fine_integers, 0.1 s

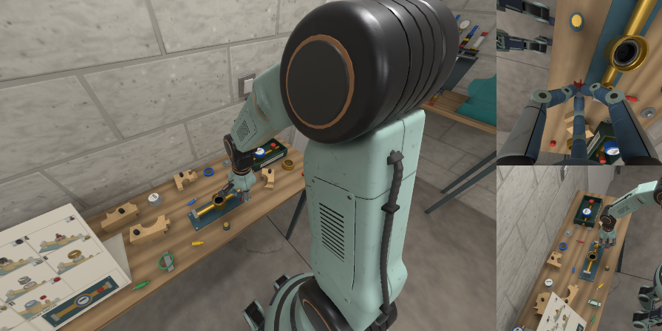R 358 -39 92, 1 -1 -100, 97 -25 1, 7, tips 0 -11 146, 10 5 146, -10 6 146. Base. Camera 37 163 655, 56 -40 -73, -58 -81 0
35794,-3948,9199,24761,19169,32,734,0,-1143,14620,1026,547,14650,-1040,588,14636,0,0,0

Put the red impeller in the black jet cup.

39998,928,10798,25583,18244,118,0,0,-301,14201,-74,-50,14053,32,-1,14065,17,2,-1
